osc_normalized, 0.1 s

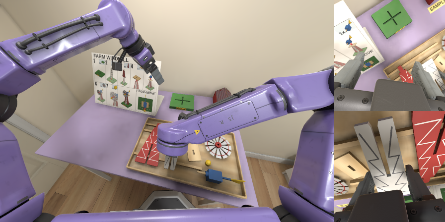R 334 -36 69, 33 -8 -94, 25 97 1, 62. L 557 42 266, 23 -37 -90, -84 -54 0, 94. Base. Camera 129 -2 515, 67 -2 -74, -3 -100 0

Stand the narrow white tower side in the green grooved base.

[0.026, -0.004, 0.003, 0.021, 0.014, -0.026, -0.11, 0.000, 0.000, 0.000, 0.000, 0.000, 0.000, -1.00, 0.000, 0.000, 0.000]
